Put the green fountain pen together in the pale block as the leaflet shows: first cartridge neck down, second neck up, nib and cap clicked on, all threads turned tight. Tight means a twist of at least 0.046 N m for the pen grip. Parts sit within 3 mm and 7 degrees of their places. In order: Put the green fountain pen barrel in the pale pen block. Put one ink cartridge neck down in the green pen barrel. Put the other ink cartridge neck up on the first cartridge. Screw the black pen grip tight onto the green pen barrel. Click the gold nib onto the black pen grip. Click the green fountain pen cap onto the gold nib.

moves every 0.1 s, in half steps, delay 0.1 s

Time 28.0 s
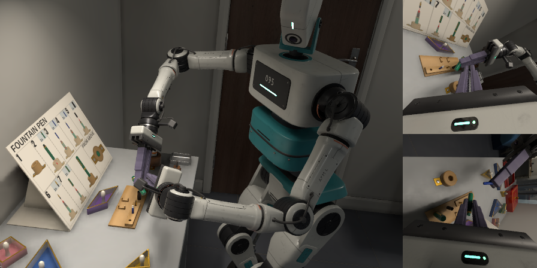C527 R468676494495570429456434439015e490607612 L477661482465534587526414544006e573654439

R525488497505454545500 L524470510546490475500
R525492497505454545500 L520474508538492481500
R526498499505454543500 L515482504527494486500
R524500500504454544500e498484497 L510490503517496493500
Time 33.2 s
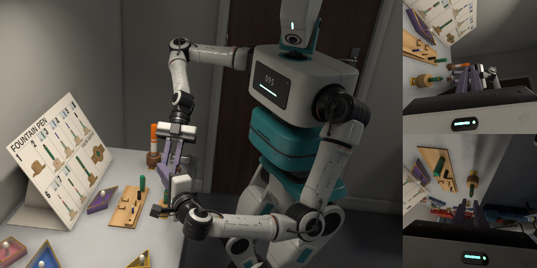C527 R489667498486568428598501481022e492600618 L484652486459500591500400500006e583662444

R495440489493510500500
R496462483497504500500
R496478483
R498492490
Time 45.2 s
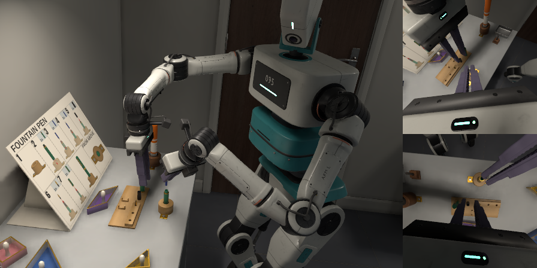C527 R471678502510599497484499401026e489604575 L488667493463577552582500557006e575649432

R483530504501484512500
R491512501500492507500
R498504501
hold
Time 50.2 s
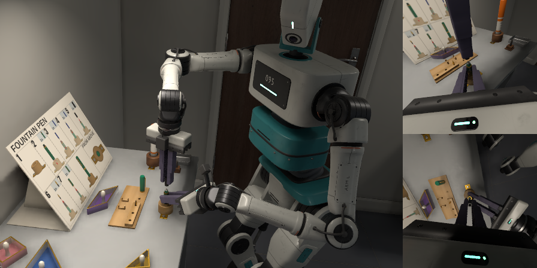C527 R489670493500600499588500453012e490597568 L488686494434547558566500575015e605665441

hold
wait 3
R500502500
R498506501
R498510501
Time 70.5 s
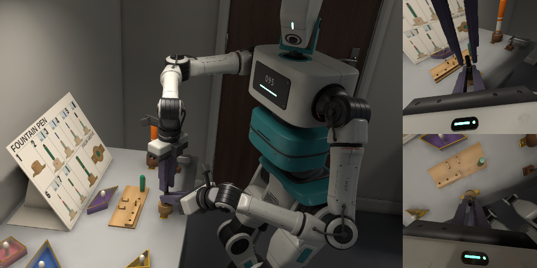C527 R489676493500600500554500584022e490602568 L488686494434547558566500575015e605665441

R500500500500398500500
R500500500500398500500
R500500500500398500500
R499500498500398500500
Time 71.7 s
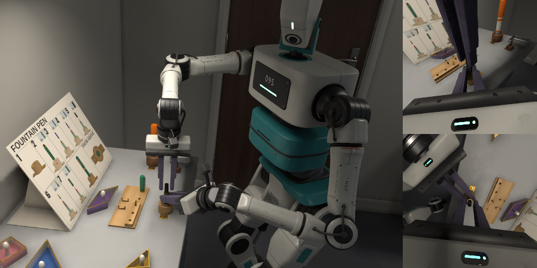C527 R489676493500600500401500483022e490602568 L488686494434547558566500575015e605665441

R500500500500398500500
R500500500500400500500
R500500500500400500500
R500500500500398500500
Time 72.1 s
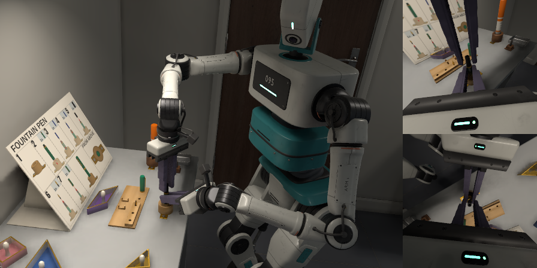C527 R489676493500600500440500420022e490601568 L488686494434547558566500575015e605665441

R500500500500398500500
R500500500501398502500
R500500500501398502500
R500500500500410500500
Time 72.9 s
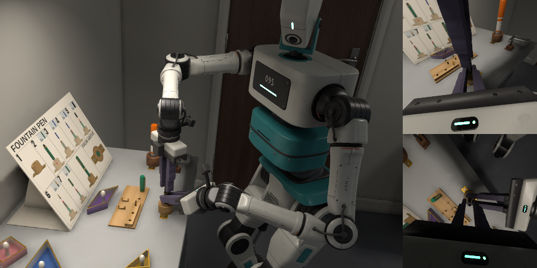C527 R489676493500600500562500421022e490601568 L488686494434547558566500575015e605665441

hold
R500500500500502500486
hold
hold
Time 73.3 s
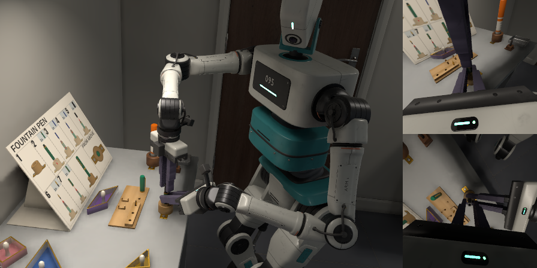C527 R489676493500600500563500422022e490601568 L488686494434547558566500575015e605665441

hold
hold
hold
R500500500500524500496
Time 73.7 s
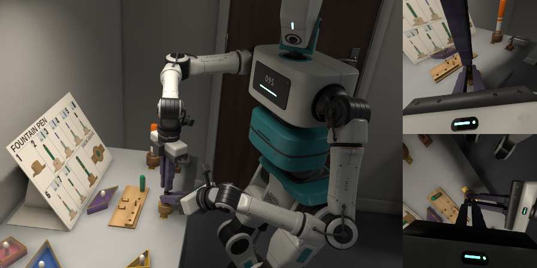C527 R489676493500600500563500422011e490601568 L488686494434547558566500575015e605665441

R500500500500566500500
R500500500500594500500
R500500500500604500500e500494497
R499500498499606498500
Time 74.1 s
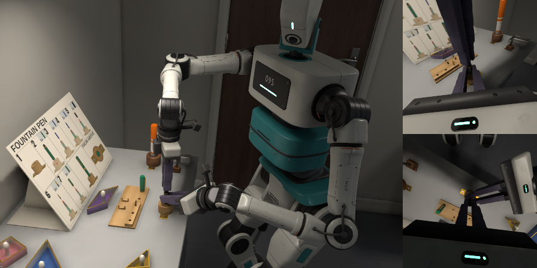C527 R489676493499600500526500403011e490601568 L488686494434547558566500575015e605665441

R499500498499606498500
R500500500500606500500
R500500500500606500500
R500500500498606501500
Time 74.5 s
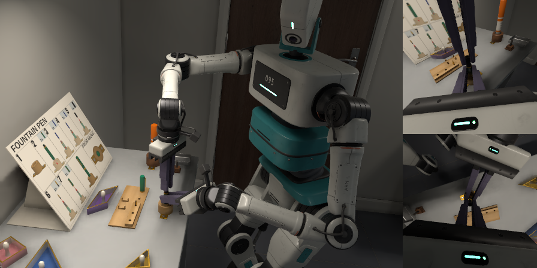C527 R489676493500600500440500420011e490601567 L488686494434547558566500575015e605665441

R500500500498606501500
R500500500500606500500
R499500498499608498500
R499500498498608501500
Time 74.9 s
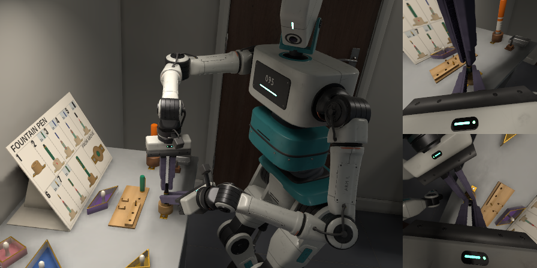C527 R489676493500600500403500477011e490601568 L488686494434547558566500575015e605665441

R499500498498606501500
R500500500500606500500
R500500500499606498500
R500500500498606501500
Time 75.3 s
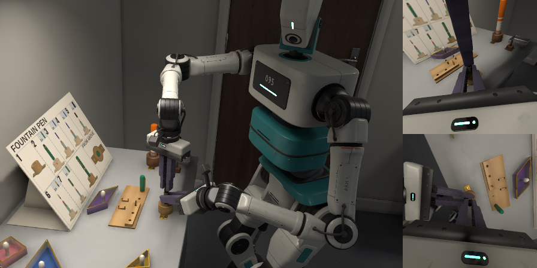C527 R489676493500600500422500562011e490602568 L488686494434547558566500575015e605665441

R499500498500606500500
R499500498500606500500
R499500498500606500500
R500500500498606501500
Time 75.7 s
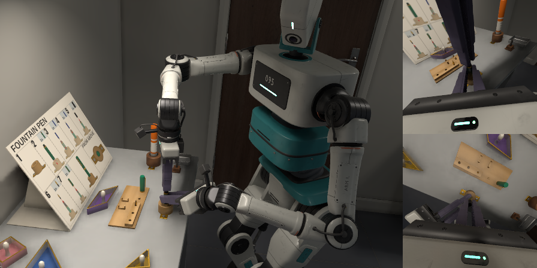C527 R489676493500600500490500600011e490602568 L488686494434547558566500575015e605665441

R500500500498606501500
R500500500500606500500e500496500
R500500500499608498500
R499500498500584500500
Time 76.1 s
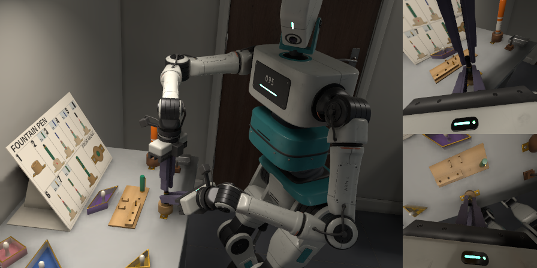C527 R489676493499600500564500577012e490602568 L488686494434547558566500575015e605665441

R499500498500540500500
hold
hold
R500502500500500500515
hold
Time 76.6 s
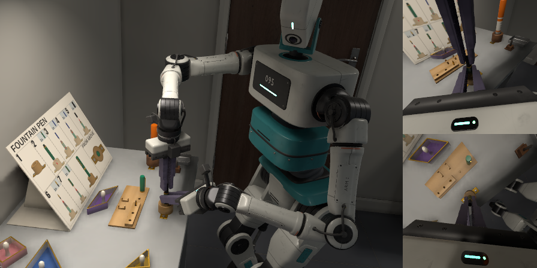C527 R489676493500600500583500556011e491602568 L488686494434547558566500575015e605665441

hold
hold
R500498500
R500488500
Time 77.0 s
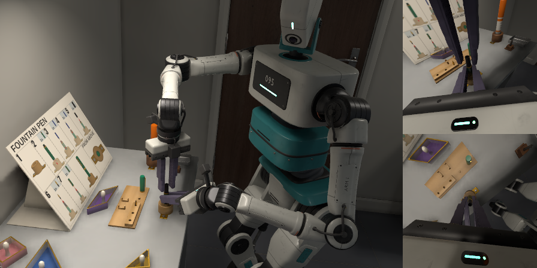C527 R489676493500600500583500556026e491602568 L488686494434547558566500575015e605665441

R500476500498500501500
R496470501497490502500
R490470502495476503500
R483478504491460509500
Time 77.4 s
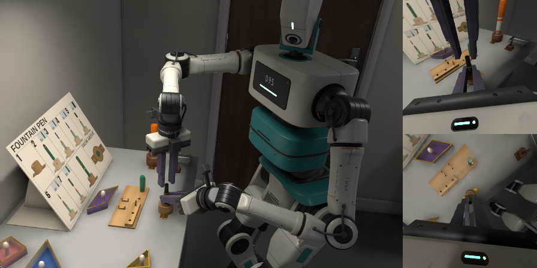C527 R488671493498600498579502561026e490600569 L488686494434547558566500575015e605665441

R480490507488446511500
R477496506486440512500
R479496505486438512500
R479496505488438514500
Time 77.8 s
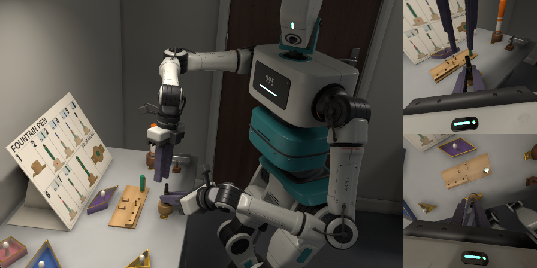C527 R485669494494599489554513583026e488599576 L488686494434547558566500575015e605665441

R479496505488438514500
R481496504486438512500
R482496505485438513500
R480498507487440516500
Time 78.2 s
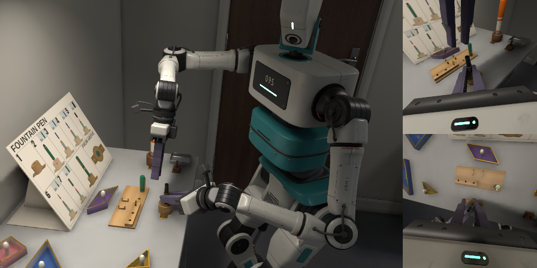C527 R480668495492597476508525597026e487600586 L488686494434547558566500575015e605665441

R480502507488442521494
R479506505488442525500
R477508506491444529500e503504539
R477508506490446531500e504502541
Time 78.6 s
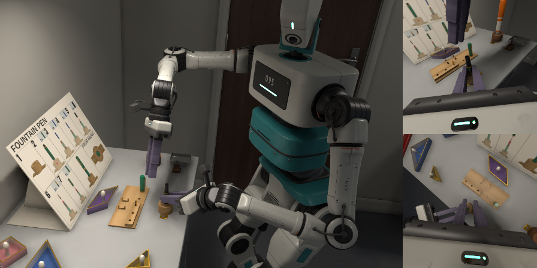C527 R475668496491592462457531585020e487603596 L488686494434547558566500575015e605665441

R477508506489446532500
R480510507489446532500
R480510507489446532500
R479508505490446534500
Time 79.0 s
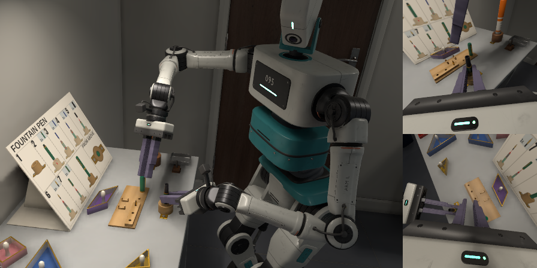C527 R471670498487586450421521557020e488605605 L488686494434547558566500575015e605665441

R482510505490446531500
R485518503491452529500
R487528499492462523500
R491544491495478513500
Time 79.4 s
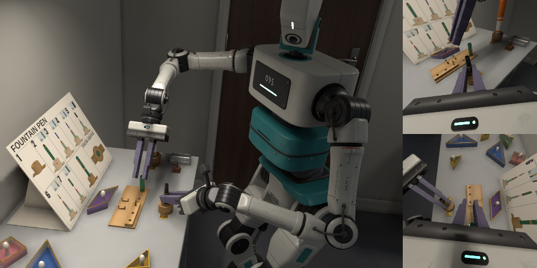C527 R467673499489579439403504522020e490608612 L488686494434547558566500575015e605665441

R494556487499490506500
R496550488
R499532491
R500516497
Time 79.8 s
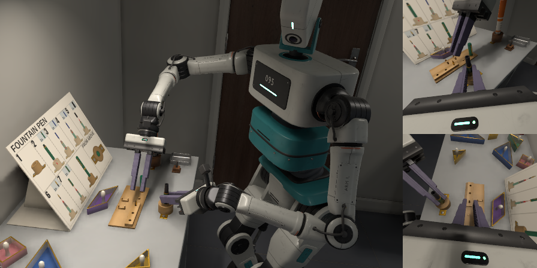C527 R466683496491578437401500514020e491614609 L488686494434547558566500575015e605665441

hold
hold
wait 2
R498506494
R496514488
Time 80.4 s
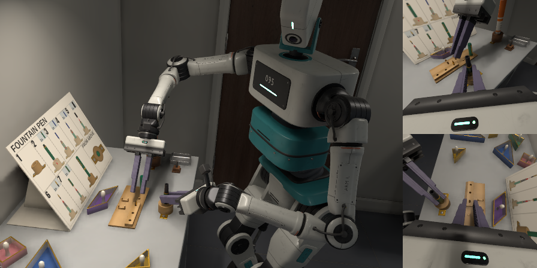C527 R466685496491578438401500515020e491615609 L488686494434547558566500575015e605665441

R499522484e497504482
R499522484
R497518482
R498518487
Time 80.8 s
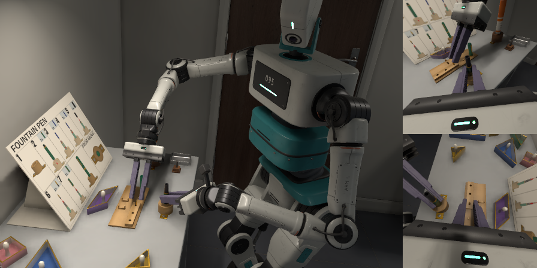C527 R465689492491578438401500515020e490616605 L488686494434547558566500575015e605665441

R499510491
R499504498
R500500500
hold
R500500500498500501480
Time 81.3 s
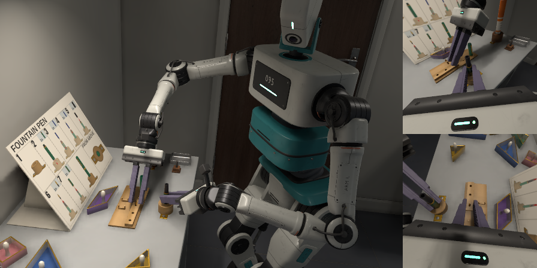C527 R465691491491578438401500515020e490618603 L488686494434547558566500575015e605665441

hold
R500500500500500500500
hold
hold
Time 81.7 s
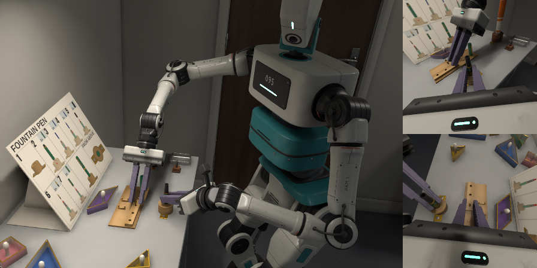C527 R465691491491577437401500515020e490618603 L488686494434547558566500575015e605665441

hold
hold
hold
R500490500
R500480500
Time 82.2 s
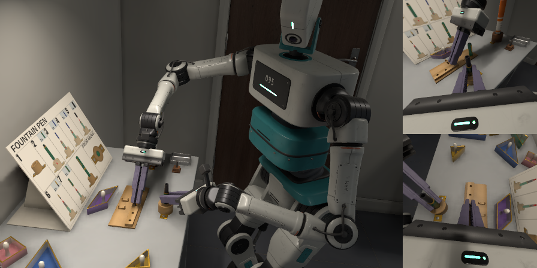C527 R465691491491577437401500515005e490618603 L488686494434547558566500575015e605665441

R503466500
R508452501
R518436502
R529426499
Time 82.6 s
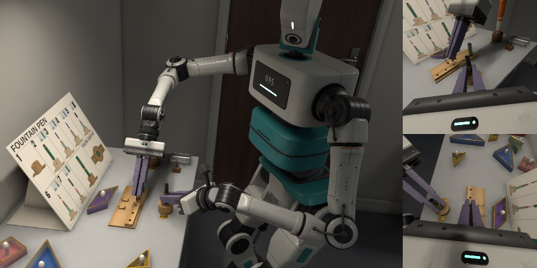C527 R466684491490577437401500515005e490614605 L488686494434547558566500575015e605665441

R537422501
R544422501
R557438501e498466511
R570460502e499476506
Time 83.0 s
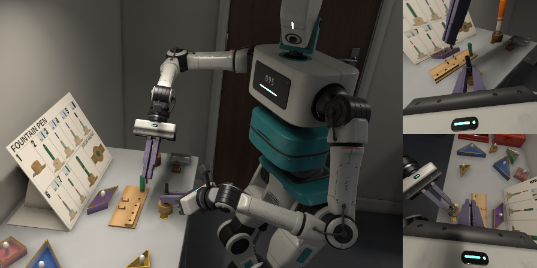C527 R475665491490577437401499515005e489607608 L488686494434547558566500575015e605665441

R569484501e500490503
R556500500
R532514500
R512518499
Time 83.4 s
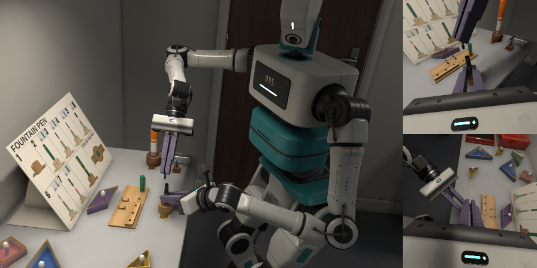C527 R489662492490577437401500515005e489604609 L488686494434547558566500575015e605665441

R502514499
hold
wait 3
R500502500
R500506500
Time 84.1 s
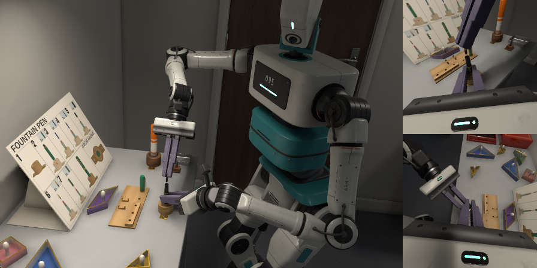C527 R489665492491577437401500515005e489606609 L488686494434547558566500575015e605665441

R500510500
R500510500
R500510500
R500512500
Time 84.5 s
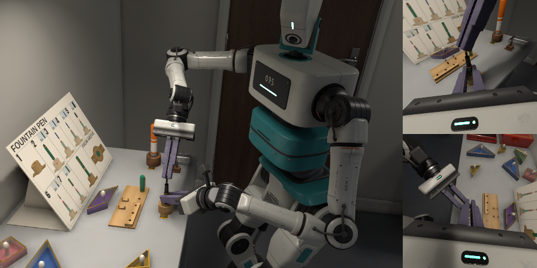C527 R489666492491577437401500515005e489607609 L488686494434547558566500575015e605665441

R500512500
R500512500
R500508500
hold
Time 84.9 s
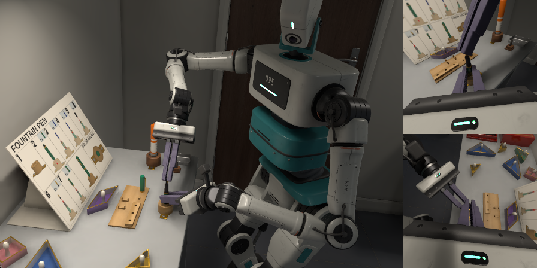C527 R489669492491577437401500515005e489608608 L488686494434547558566500575015e605665441

hold
R500504500
R500508500
R500512500
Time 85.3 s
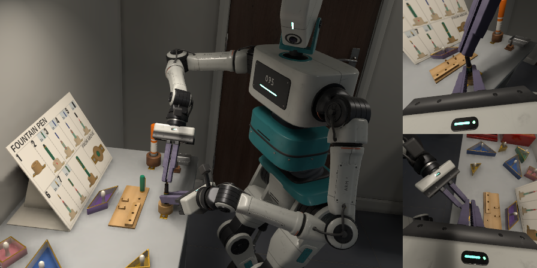C527 R489670492491577437401500515005e489608608 L488686494434547558566500575015e605665441

R500516500
R500520500
R501522502
R501524502
